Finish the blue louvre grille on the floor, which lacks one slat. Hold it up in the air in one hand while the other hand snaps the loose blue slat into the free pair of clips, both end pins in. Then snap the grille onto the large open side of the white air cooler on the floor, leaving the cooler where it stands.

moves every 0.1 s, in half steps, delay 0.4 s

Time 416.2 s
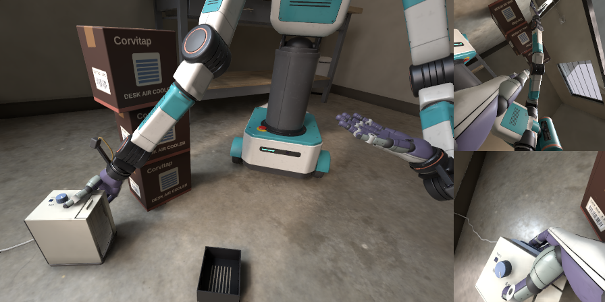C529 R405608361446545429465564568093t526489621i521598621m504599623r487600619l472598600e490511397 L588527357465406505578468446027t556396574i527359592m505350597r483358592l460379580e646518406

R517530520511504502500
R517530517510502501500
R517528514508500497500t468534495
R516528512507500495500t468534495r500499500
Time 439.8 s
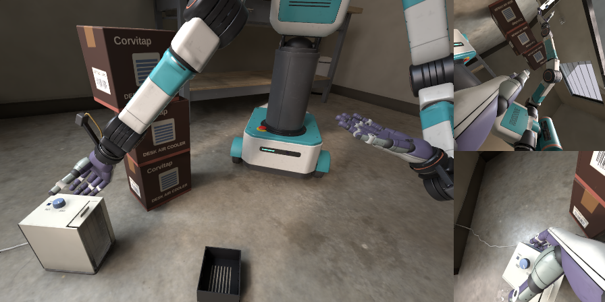C529 R406589356437549439475561575093t515490622i521603619m504605623r488606620l471602598e496491374 L588527356465407504578468446027t556396574i527359592m505350597r483358592l460379580e646518406

R500506500
R500508500
R500508500r499500500
hold
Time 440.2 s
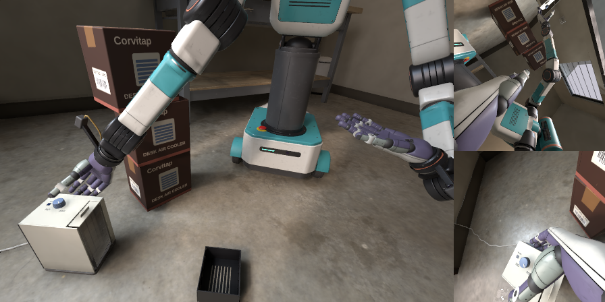C529 R406590355437549439475561575093t515490622i521603619m504605623r488606619l471602598e495492375 L588527357465407504578468446027t556396574i527359592m505350597r483358592l460379580e646518406

Rr498502499
Rr497503498
Rr497503498
Rr497504498
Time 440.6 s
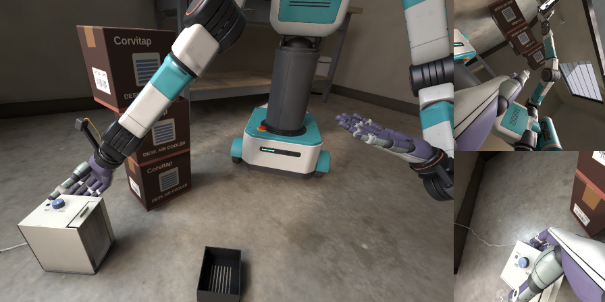C529 R406592354437549439475561575093t515490622i521603619m504605623r489605620l471602598e495493376 L588527357465407504578468446027t556396574i527359592m505350597r483358592l460379580e646518406

Rr497504497
Rr497504498
hold
R500500503r499498501
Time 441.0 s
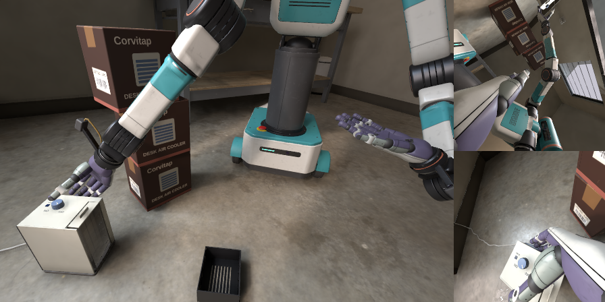C529 R406592354437549439475561575093t515490622i521603619m504605623r488604620l471602598e495494376 L588528357465407504578468446027t556396574i527359592m505350597r483358592l460379580e646518406

Rr501499501
R500500503r502498501
R500500503
Rr501499501
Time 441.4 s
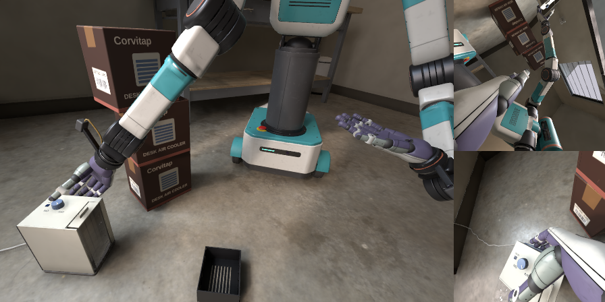C529 R406592354437549439475561575093t515490622i521603619m504605623r486608618l471602598e495494376 L588528357465407504578468446027t556396574i527359592m505350597r483358592l460379580e646518406

hold
hold
hold
R499500507497502503500t500501500r500497500l500498501
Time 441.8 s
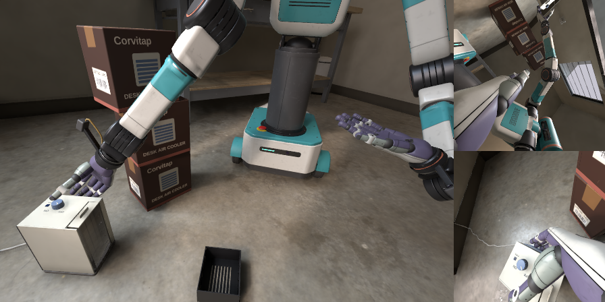C529 R406592355437549439475561575093t515490622i521603619m504605623r488606619l471602598e495494376 L588528357465407504578468446027t556396574i527359592m505350597r483358592l460379580e646518406

R498500511495504503500t500507501i500497501m500498500r500494500l500496502
R501502514492506503500t500501500i500499501r500499500l500499500
R501504514492508506500t500503499i500496501m500495499r500498500l500499501
R499506513492510506500t500502499i500496501m500496500r500496500l500497502
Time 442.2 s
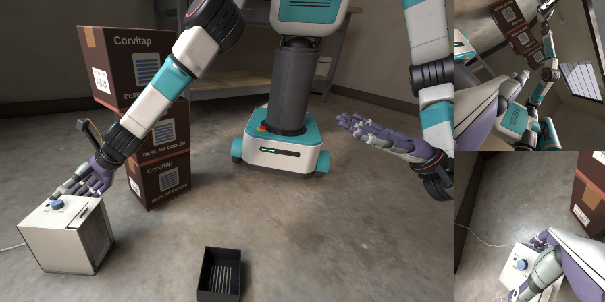C529 R406592356437548439475561575093t515490622i521603619m504605623r488605620l471601598e496495377 L588528357465407504578468446027t556396574i527359592m505350597r483358592l460379580e646518406

R498506511490510505500t500504500i500495502m500496500r500496500
R499508510490508505500t500505500i500495501m500494500r500496500l501495503
R501510508492508506500t500505500i500496501m500495500r500496500l501497501
R500508506492508506500t500504500i500498501m500495500l501496502
